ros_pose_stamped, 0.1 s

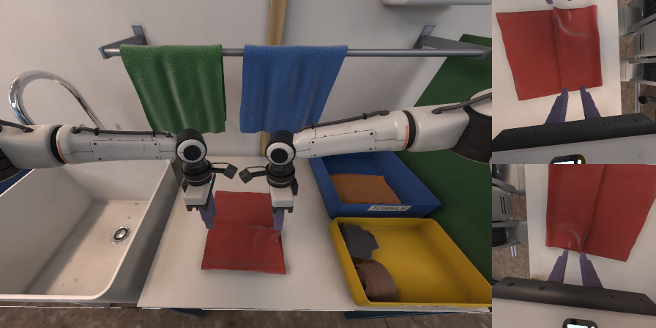R 385 -96 880, -16 -8 -98, 99 -2 -16, 30. L 389 108 880, -17 -5 -98, -99 2 17, 30. Base. Head 0 45. Camera 151 0 1360, 71 0 -71, 0 -100 0
right_pose: {position: {x: 0.3847, y: -0.0962, z: 0.8795}, orientation: {x: -0.708, y: -0.700, z: 0.086, w: 0.031}}
right_gripper: {position: 0.0297}
left_pose: {position: {x: 0.3890, y: 0.1077, z: 0.8803}, orientation: {x: 0.699, y: -0.710, z: -0.042, w: 0.077}}
left_gripper: {position: 0.0299}
base: {forward: 0.0000, left: 0.0000, turn_left: 0.000}
head: {pan: 0.000, tilt: 0.787}

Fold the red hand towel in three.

right_pose: {position: {x: 0.3733, y: -0.0955, z: 0.8889}, orientation: {x: -0.710, y: -0.701, z: 0.067, w: 0.011}}
left_pose: {position: {x: 0.3776, y: 0.1082, z: 0.8893}, orientation: {x: 0.700, y: -0.711, z: -0.025, w: 0.058}}
head: {pan: 0.002, tilt: 0.787}
